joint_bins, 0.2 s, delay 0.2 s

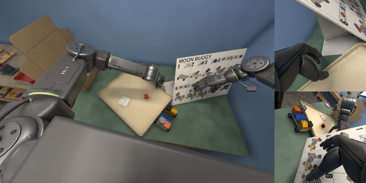R joints 95 66 -109 92 129 -67 -83, 469 -289 138, 0 0 -100, -11 99 0, 80, tips 13 -7 104, 18 85 106, 3 85 106, -11 86 102, -23 82 89. L joints 82 21 -107 102 43 -52 73, 498 -46 68, -3 -6 -100, -87 49 0, 28, tips 13 -19 105, 20 -60 105, 5 -60 105, -8 -33 56, -18 -33 50. Torso joints 723. Camera 120 14 578, 50 12 -86, 23 -97 0

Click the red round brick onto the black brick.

128 128 128 128 128 128 128 253 128 128 128 128 128 128 128 128 128 128 128 128 128 128 128 123 128 127 125 123 130 129 45 129 121 126 127 131 127 128 131 127 128 128 128 128 128 127 128
